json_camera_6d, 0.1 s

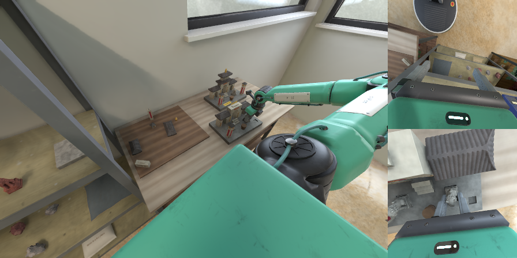R 349 -67 832, -3 52 86, 84 -46 30, 27. L -384 218 148, 0 67 74, -75 49 -44, 110. Base. Head -41 48. Camera 1478, 0 -67 -75
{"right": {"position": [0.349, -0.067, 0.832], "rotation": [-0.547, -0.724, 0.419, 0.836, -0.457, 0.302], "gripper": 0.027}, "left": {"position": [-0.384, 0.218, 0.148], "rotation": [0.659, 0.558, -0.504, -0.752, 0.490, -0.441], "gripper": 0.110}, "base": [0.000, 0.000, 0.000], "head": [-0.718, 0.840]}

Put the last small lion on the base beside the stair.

{"right": {"position": [0.346, -0.066, 0.833], "rotation": [-0.548, -0.725, 0.418, 0.836, -0.456, 0.305], "gripper": 0.000}, "left": {"position": [-0.383, 0.218, 0.147], "rotation": [0.659, 0.558, -0.504, -0.752, 0.491, -0.440], "gripper": 0.110}, "base": [0.000, 0.000, 0.000], "head": [-0.718, 0.840]}
